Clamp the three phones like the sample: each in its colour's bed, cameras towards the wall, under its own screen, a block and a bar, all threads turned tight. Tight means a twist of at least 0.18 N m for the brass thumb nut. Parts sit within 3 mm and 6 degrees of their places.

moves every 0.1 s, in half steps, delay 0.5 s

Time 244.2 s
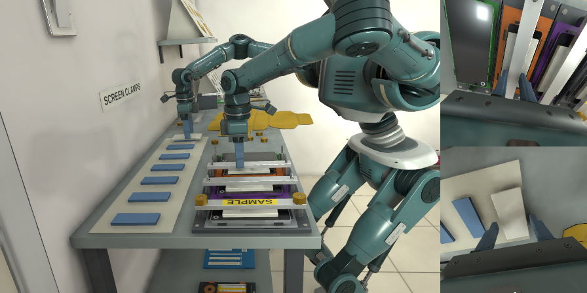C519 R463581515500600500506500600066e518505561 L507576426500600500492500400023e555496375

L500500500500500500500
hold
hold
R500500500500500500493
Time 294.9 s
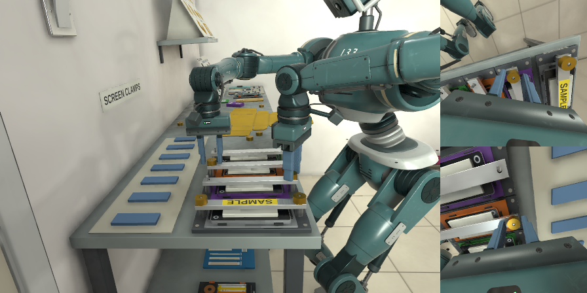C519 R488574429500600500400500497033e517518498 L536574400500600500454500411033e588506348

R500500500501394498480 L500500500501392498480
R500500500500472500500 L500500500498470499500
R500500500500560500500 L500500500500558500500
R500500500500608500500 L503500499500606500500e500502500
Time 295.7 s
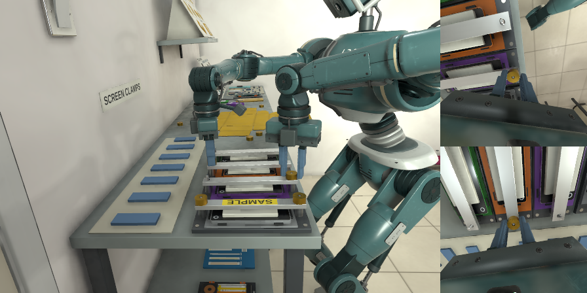C519 R488574429500600500490500400024e517519498 L535573400500600500583500444024e587504348

R500500500502618501500 L503500499500616500500
R500500500502618501500 L503500499500616500500
R500500500502618501500 L503500499500618500500
R500500500502618501500 L504500497499616502500e503502499
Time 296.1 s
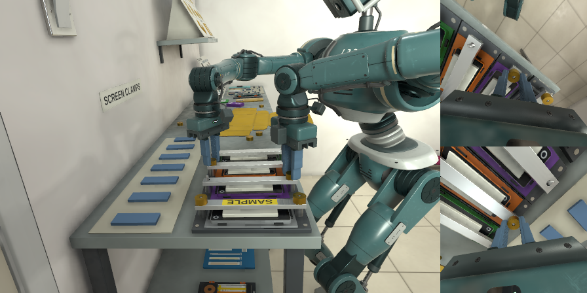C519 R488574429500600500419500441024e517518498 L535574401500600500516500401023e587505348

R500500500502620501500 L502500496499616502500
R500500500501618503500 L502500496499616502500
R500500500502618501500 L502500496499616502500
R500500500502618501500 L502500496499616502500e499500502
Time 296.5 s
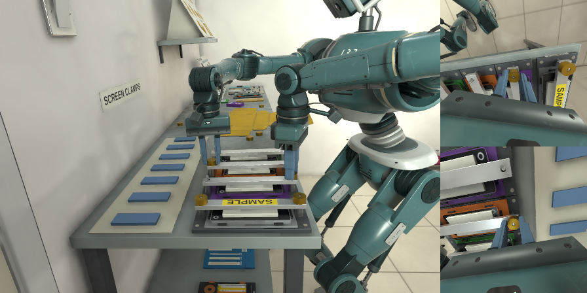C519 R488574429500600500401500512024e517518498 L535574401500600500446500416023e587506348

R500500500502612501500 L501500498499612502500
R500500500502584501500 L501500498499584502500
R500500500502554501500 L501500498499556502500
R500500500502538501500 L501500498499540502500
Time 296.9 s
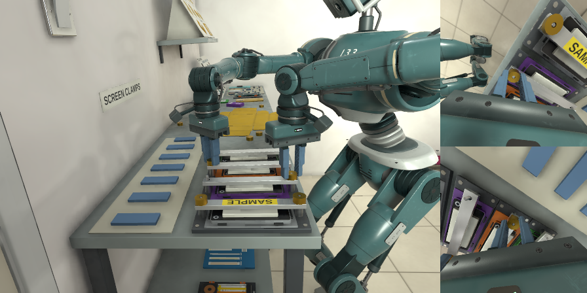C519 R488574429500600500444501583024e517517498 L535574401500600501401500484023e588507348

R500500500502534501500 L501500498499536502500
R500500500502534501500 L501500498499534502500
R500500500500534500500 L501500498500534500500
R500500500500534500500 L501500498500534500500
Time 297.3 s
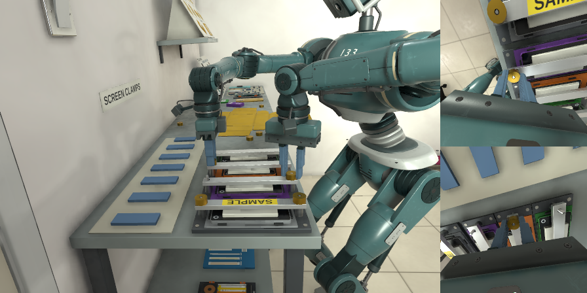C519 R488574429500600499521501598023e517517498 L536574401500600500419500558023e587508348

R500500500500534500500 L501500498500534500500
R500500500500498500500 L500500500500498500500
hold
hold
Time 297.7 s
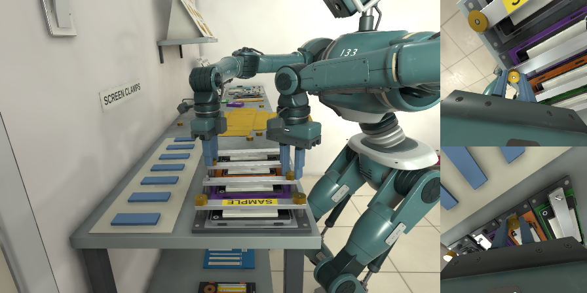C519 R488574429500600500542500591023e517516498 L536574401500600500434500575023e587508347

hold
hold
R500500500500498500512 L500500500500498500512
hold
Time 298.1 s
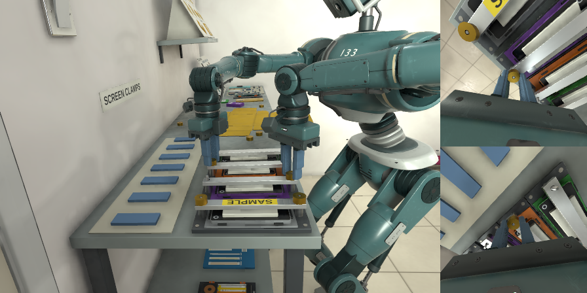C519 R488574429500600500553500585024e517516498 L536574401500600500443500582023e587509347

hold
hold
hold
hold
hold
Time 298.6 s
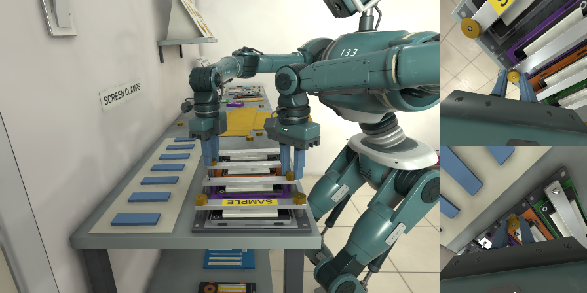C519 R488574429500600500552500585033e517516498 L536574401500600500442500582035e587509347

hold
R500498500
R500486500 L500486500
R500466500 L500466500
R500446500 L500446500
R500432500 L500432500
R501438498 L500438500e507474504
R500452500 L500452500
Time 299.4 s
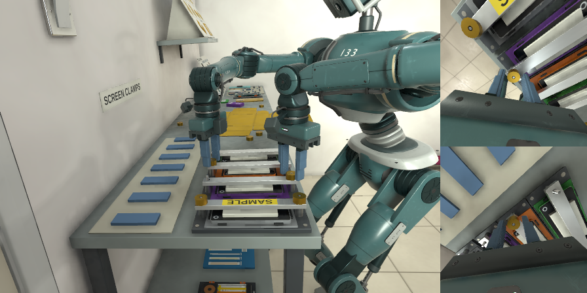C519 R488573429500600500552500586036e517516498 L536573401500600500442500582035e587509347

R500474500 L500474500
R500490500
hold
hold
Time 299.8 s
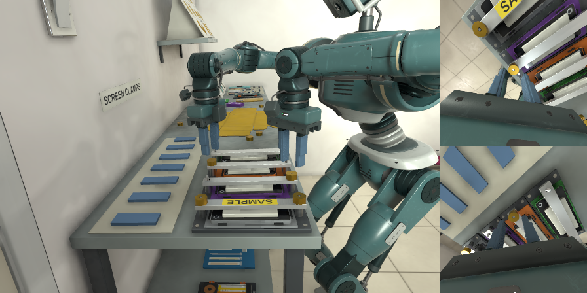C519 R488562429500600499552501586036e519510497 L536562401500600500442500582035e589505348

B500500497
B500500484
B500500466
B499500452
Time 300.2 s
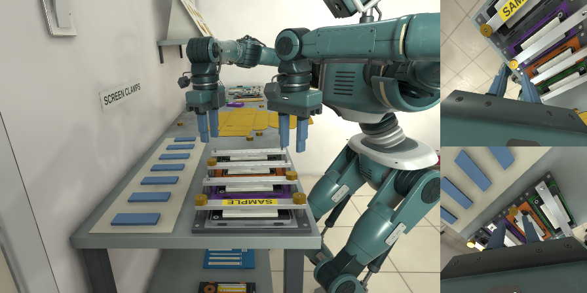C519 R488557429500600500551500586036e519508497 L536557401500600500442500582035e589503348

B499500447
B499500453
B500500468
hold
hold
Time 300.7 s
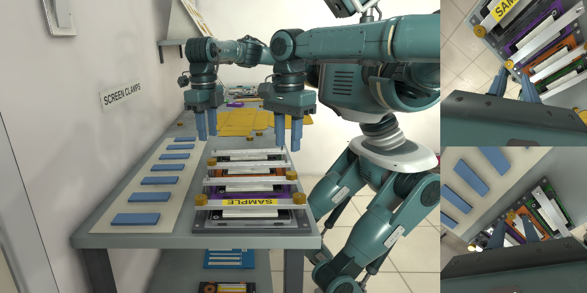C519 R486557434500600500555500583036e520508501 L532557404500600500446500584035e583503349

hold
hold
hold
R498500526500472500500 L499502529500504500506
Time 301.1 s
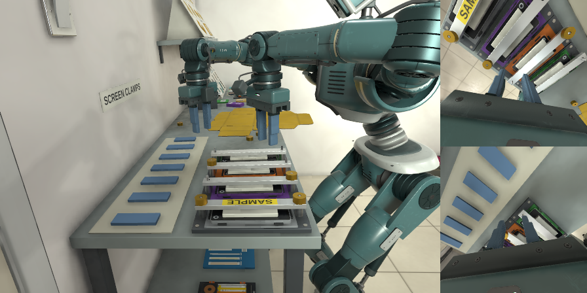C519 R481557453500600499566501575036e524508514 L523557416500600500458500591035e566503355

R495500554500440500500 L498506560500510500500
R490500580498414499500 L499508589500514500500
R489500591498396499500 L499510603500518500500e426474565
R490500594500388500500 L498512609500518500500e423474580
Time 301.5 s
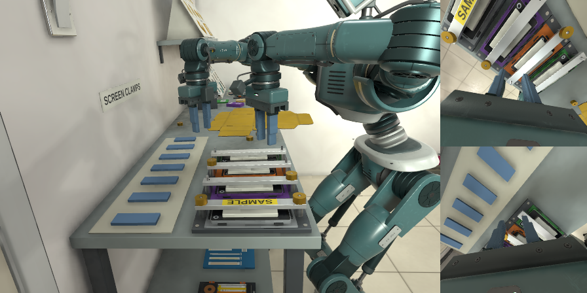C519 R481557452500600500566500575036e524508513 L523557416500600500458500591035e566503354

R490500594501386498500 L498512614500518500500e426478588
R491500597501388498500 L498510614503518499500e431486595
R488500602498390499500 L497510611503520499500
R489500605498390499500 L497510611500520500500
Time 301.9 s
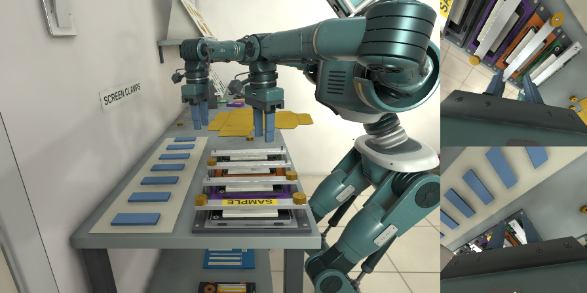C519 R480557464500600499525501597036e521508529 L523558429500600500465500594041e554499364

R489500605500388500500 L497510611500518500500
R490500603500386500500 L498510609502518501500
R488500602502386501500 L498510609502518501500e469504603
R486500601510388507500 L497510611502518501500e478504608
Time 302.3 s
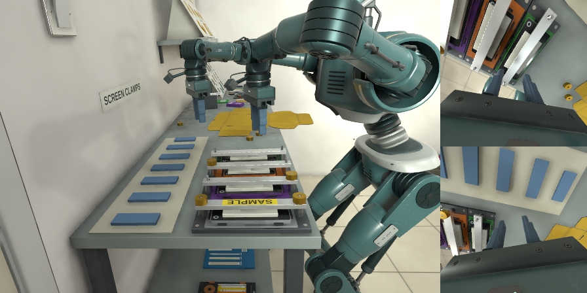C519 R478557484500600500447500585036e522510547 L522561453501600500478500598041e539496384

R484500602518388518500 L497514611502518501500
R483500599522390527500 L498524605502518501500
R480498596523390530500 L497536593502518501500
R481504589522392527500 L498548557
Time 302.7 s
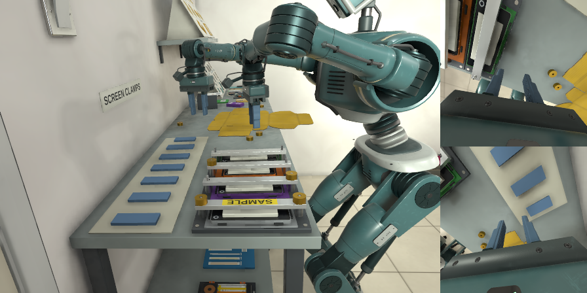C519 R476557504500600500404500530036e525511560 L522562473501600499490501599041e532497400

R482514579520398526500e564510578 L497552523
R486548558515432519500e545520552 L498536504
R485574542507470508500
R466570548502492501500
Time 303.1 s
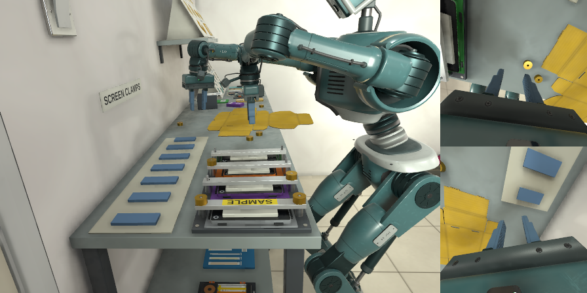C519 R472557528482598507419489443036e535513580 L521567499501600500505500600041e528501428

R446542567
R435518579
R430504583
R428500584
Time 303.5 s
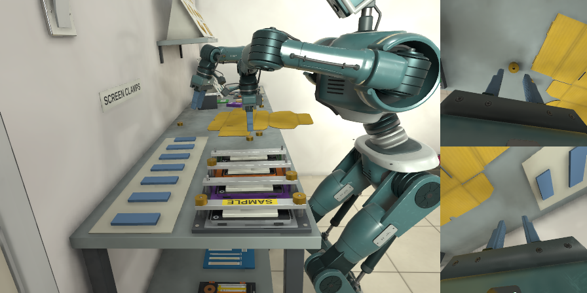C519 R469561542464593503465490407036e544515591 L521575504500600500508500600041e527505431

R432502580
R447510563
R465518543
R483516520
